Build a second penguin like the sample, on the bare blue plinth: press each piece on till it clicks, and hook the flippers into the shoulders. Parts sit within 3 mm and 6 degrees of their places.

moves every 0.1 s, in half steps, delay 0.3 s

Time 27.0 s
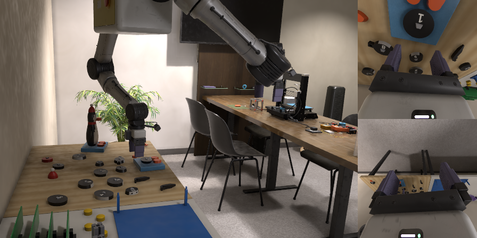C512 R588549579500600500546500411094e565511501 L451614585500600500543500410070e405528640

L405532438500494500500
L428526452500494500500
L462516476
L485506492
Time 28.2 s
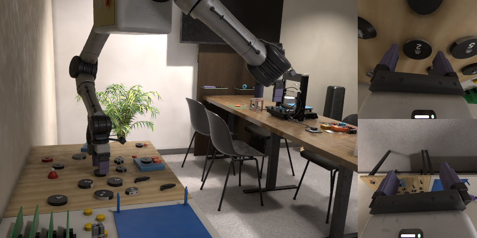C512 R588549579500600500546500411094e565511501 L424626568500600500549500413080e393529625

L500506500500500500460
L500502500500500500460
hold
L500500500500500500460
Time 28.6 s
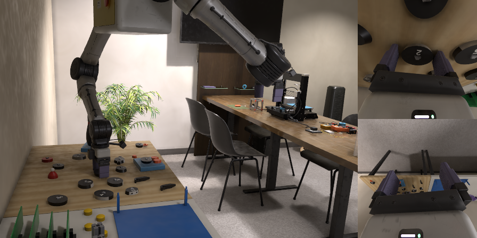C512 R588549579500600500546500411094e565511501 L424629568500600500548500412080e395531624

L500500500500500500460
L500500500500500500490
L500500500500500500490
L501494502500500500490
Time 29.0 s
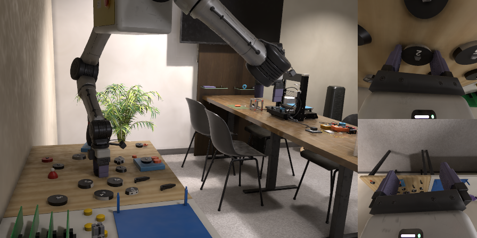C512 R588549579500600500546500411094e565511501 L424629568500600500548500412065e395531624

L505468505
L515440510500502500500e482480526
L549428532500506500500
L581434552500508500500
L610450570500508500500
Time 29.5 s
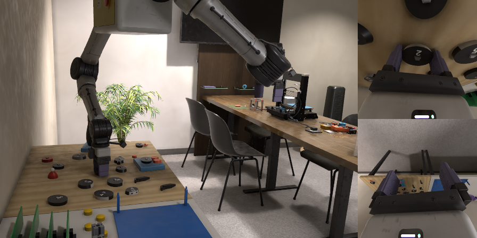C512 R588549579500600500546500411094e565511501 L425625569500600500548500412064e393528627

L615468573500508500500
L617484575500508500500
L614496571500508500500
L599502563500506500500
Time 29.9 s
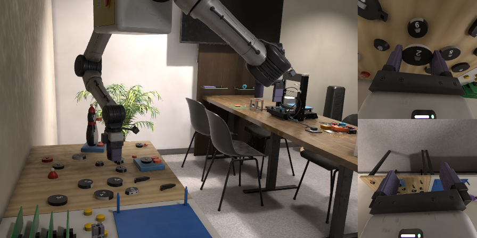C512 R588549579500600500546500411094e565511501 L442613580500600500543500410064e401527638

L576504549500504500500
L541504526
L515502510
hold
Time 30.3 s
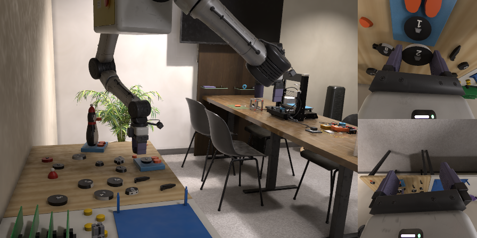C512 R588549579500600500546500411094e565511501 L464612594500600500539500408064e413529645

hold
L498514499
L498530499
L497534497
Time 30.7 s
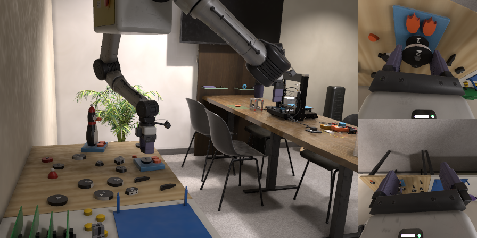C512 R588549579500600500546500411094e565511501 L468612596500600500538500408064e415529646

L499528498
L500522500e501508487
L500518500e499506488
L500516500
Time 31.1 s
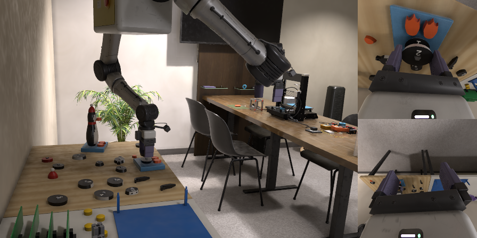C512 R588549579500600500546500411094e565511501 L467617596500600500538500408064e416530643

L501518502
L500520500
L500526500
hold
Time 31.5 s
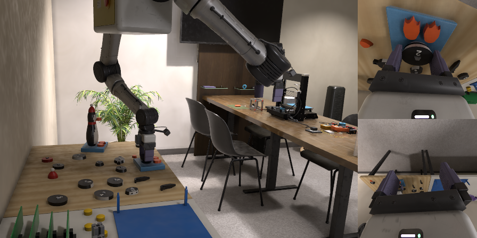C512 R588549579500600500546500411094e565511501 L468621596500600500538500408064e416531642

hold
hold
L500512500
L500502500500500500510
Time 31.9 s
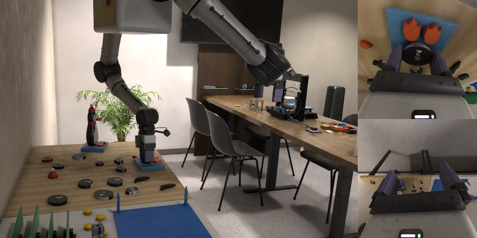C512 R588549579500600500546500411094e565511501 L468621596500600500538500408064e416531641

L500500500
hold
hold
hold
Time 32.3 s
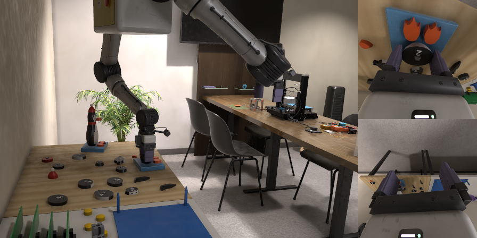C512 R588549579500600500546500411094e565511501 L468621596500600500538500408064e416532642

hold
hold
hold
L499494498
L494470493500498500500
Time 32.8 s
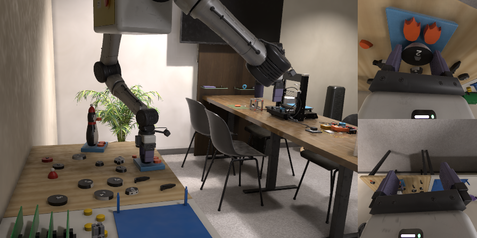C512 R588549579500600500546500411094e565511501 L468621596500600500538500408074e416531642

L484446480500494500500
L459448445500486500500
L436466408500480500509
L421484385500478500500
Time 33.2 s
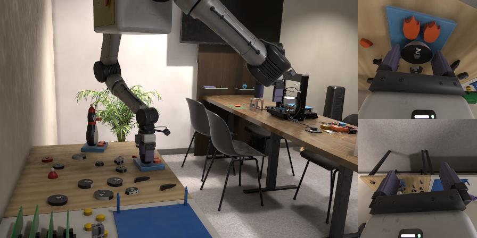C512 R588549579500600500546500411094e565511501 L467617595500600500539500408074e414530643

L421492383500476500500
L422498387500476500500e443510410
L420500388500476500500
L419504386500478500500
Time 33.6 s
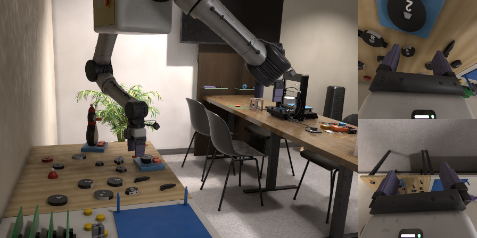C512 R588549579500600500546500411094e565511501 L454611576500600499552500414083e403532631

L422508387500478500500
L422514387500478500500
L420518388500476500500
L422524389500476500500
